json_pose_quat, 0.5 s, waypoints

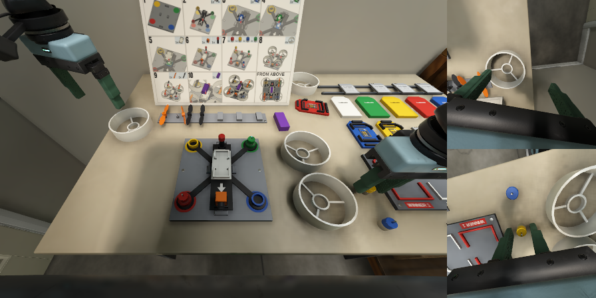R 367 -292 24, 0 1 -100, 0 100 1, 32. L 550 291 101, 0 0 -100, 34 94 0, 110. Base. Head 0 52. Camera 228 0 319, 62 0 -79, 0 -100 0
{"right": {"position": [0.367, -0.292, 0.024], "rotation": [0.001, -0.001, 1.000, 0.007], "gripper": 0.032}, "left": {"position": [0.550, 0.291, 0.101], "rotation": [0.001, 0.171, 0.985, -0.002], "gripper": 0.110}, "base": [0.000, 0.000, 0.000], "head": [0.002, 0.906]}

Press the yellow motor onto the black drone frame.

{"right": {"gripper": 0.000}}
